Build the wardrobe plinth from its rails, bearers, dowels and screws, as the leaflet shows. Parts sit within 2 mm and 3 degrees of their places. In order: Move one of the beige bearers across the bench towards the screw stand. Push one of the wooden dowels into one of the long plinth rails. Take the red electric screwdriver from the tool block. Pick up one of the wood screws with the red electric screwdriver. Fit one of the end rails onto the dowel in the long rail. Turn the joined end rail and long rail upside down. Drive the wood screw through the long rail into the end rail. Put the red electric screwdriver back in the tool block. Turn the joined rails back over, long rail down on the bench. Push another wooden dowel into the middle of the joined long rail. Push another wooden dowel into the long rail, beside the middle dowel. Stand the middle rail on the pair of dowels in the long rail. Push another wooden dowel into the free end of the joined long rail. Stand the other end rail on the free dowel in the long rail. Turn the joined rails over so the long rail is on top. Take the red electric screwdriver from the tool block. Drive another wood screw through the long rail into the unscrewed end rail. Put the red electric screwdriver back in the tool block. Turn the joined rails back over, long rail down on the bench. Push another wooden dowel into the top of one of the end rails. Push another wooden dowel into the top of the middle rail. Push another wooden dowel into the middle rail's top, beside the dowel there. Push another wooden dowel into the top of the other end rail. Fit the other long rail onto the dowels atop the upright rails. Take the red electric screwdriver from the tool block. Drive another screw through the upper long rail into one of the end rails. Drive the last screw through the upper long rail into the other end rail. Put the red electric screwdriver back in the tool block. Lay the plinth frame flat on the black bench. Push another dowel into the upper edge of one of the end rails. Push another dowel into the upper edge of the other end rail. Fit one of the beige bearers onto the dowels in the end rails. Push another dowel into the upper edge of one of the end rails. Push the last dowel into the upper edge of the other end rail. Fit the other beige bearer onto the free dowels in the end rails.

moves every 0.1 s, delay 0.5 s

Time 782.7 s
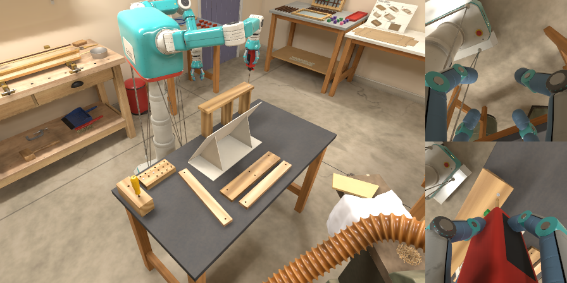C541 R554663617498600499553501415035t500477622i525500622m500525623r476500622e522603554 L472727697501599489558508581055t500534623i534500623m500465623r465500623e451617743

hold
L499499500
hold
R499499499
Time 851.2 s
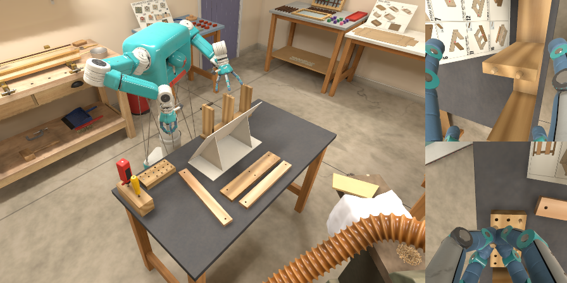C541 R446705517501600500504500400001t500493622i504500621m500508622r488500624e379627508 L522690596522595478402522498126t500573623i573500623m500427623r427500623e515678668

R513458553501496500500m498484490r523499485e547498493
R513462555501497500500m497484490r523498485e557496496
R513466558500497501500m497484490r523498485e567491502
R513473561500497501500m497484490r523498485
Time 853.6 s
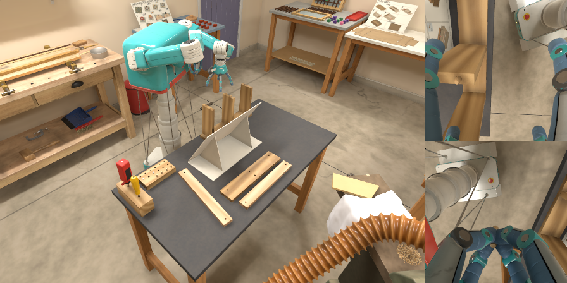C541 R474686628500600500526500404001t500493622i504500621m500507622r488500624e475625557 L510692604500600500400500495126t500573623i573500623m500427623r427500623e520667669

Rm494488493r524495484
Rm493488493r524495483
R500499501m493488493r524495483 L499499501
Rm493488493r525495483 B504499503
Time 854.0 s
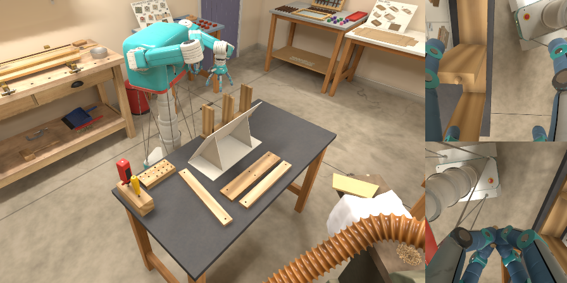C541 R474686628500600501526501404001t500493622i504500621m500508623r488500624e475625556 L510693604500600500400500495126t500573623i573500623m500427623r427500623e520667669

R499499501m493488493r525495483 B515500511
Rm493489494r525495483 B528500523
Rm493489494r525494483 L504500499 B540501539
Rm493489494r525494483 L504500500501499501500 B550503552
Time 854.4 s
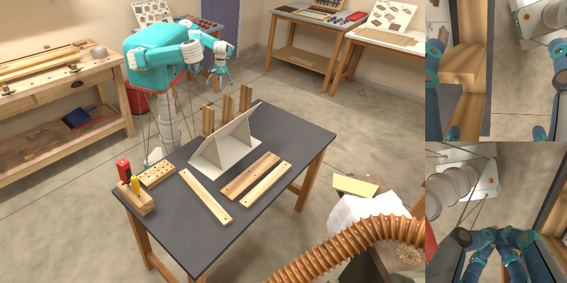C541 R474685628500600501526501404001t500493622i504500621m500508622r488500624e475625557 L510693604500600500400500495126t500573623i573500623m500427623r427500623e520667669

Rm493489494r525494483 B556504558
R500499501m493489494r525494483 L500499501500500500500 B559506555
Rm493489494r525494483 B558508547
Rm493489494r525494483 B553509536
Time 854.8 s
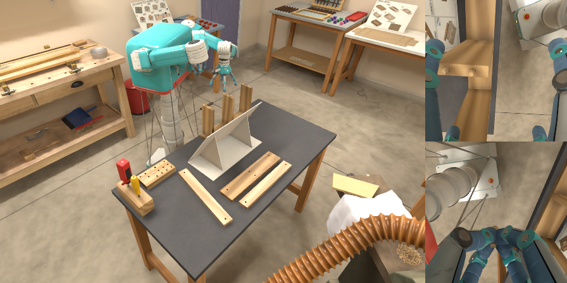C541 R482685626500600500528500404001t500493622i504500621m500508622r488500624e482624555 L519692602500600500400500493126t500573623i573500623m500427623r427500623e526667668

Rm493489494r525494483 B544510519
Rm493489494r525494483 L497498499 B532511501
R496498499m493489494r525494483 L495497498 B517512488
Rm493489494r525494483
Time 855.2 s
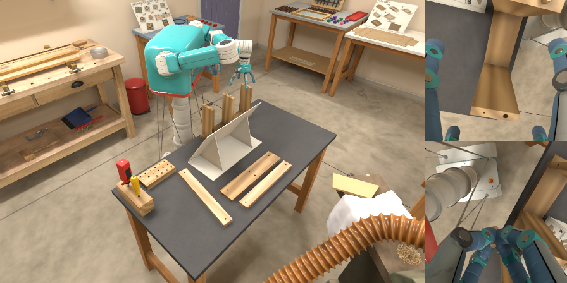C541 R511686627500600501546501411001t500493622i504500621m500508622r488500624e526625557 L552693611500600500404500474126t500573623i573500623m500427623r427500623e548667677

Rm493489494r525494483
Rm493489494r525494483
Rm493489494r525494483
Rm493489494r525494483
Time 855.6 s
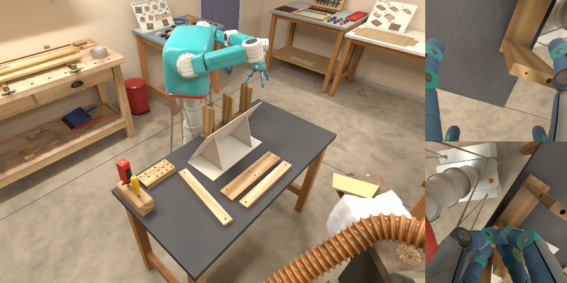C541 R526686629499600501553501415001t500493622i504500621m500508622r488500624e545625561 L567693616499600500406499466126t500573623i573500623m500427623r427500623e556667682

Rm493489494r525494483
Rm493489494r524494483
Rm493489494r524494483
Rm493489494r524494483
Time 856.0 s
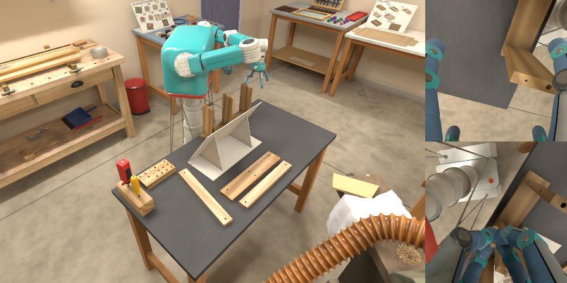C541 R525686628500600500550500413001t500493622i504500621m500508622r488500624e544625558 L566693613500600500405500469126t500573623i573500623m500427623r427500623e559667679

Rm493489494r524494483 B500500500
Rm493489493r524494483 L500490502e503491503
Rm493489494r524494484 L502478506e507477507
Rm493489494r524494484 L506464510e510461512
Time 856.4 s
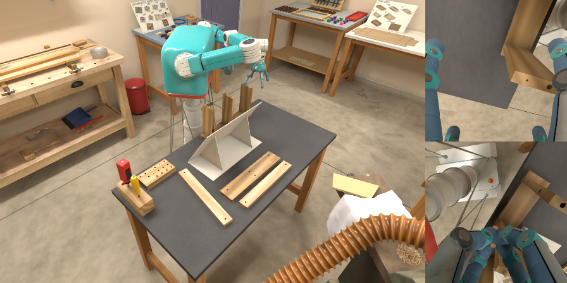C541 R525686628500600501550500413001t500493622i504500621m500508622r488500624e544625558 L566692613500600500405500469126t500573623i573500623m500427623r427500623e559667679

Rm493489494r524494483 L509452513e510445517
Rm493489494r524494484e500500500 L509442515e506433519
Rm493489494r524494484 L509438517e499429520
R505499499m493489494r524494484 L513440521e493433522
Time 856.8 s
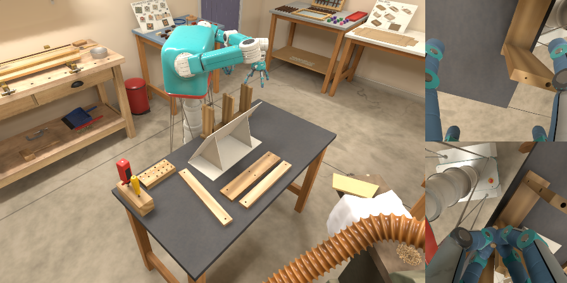C541 R524685627500600501550500413001t500493622i504500621m500508622r488500624e543625558 L566690614500600500405500469126t500573623i573500623m500427623r427500623e559666679

R517499498m493489494r524494484 L518445528e489441524
R530499497m493489494r524494484 L524462536500500499500e488453531
R540500496m493489494r524494484 L529485544e491473536
R543503495m493489494r524494484 L529511543e498499536
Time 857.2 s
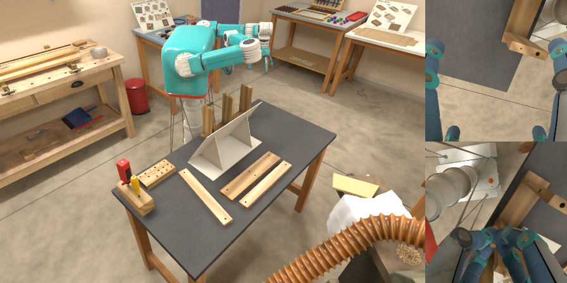C541 R525686627500600501550500413001t500493622i504500621m500508622r488500624e543624558 L570669620500600500405500469126t500573623i573500623m500427623r427500623e563643686

R540510495m493489494r524494484 L525535537e504519533
R528515496m493489494r524494484 L518551528e506528528
R513518499m493489494r524494484 L513556521e505530523
R503513500m493489494r524494484 L510556517e504529518
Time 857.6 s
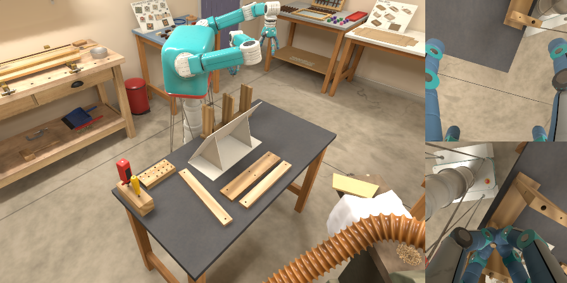C541 R534686626500600501550501413001t500493622i504500621m500508622r488500624e544626556 L579650633500600500405500469126t500573623i573500623m500427623r427500623e559617697

R499505500500500499500m493489494r524494484 L509555516e504530514
Rm493489494r524494484 L508546513e503531512
Rm493489494r524494484 L505534510
Rm493489494r524494484 L502519506
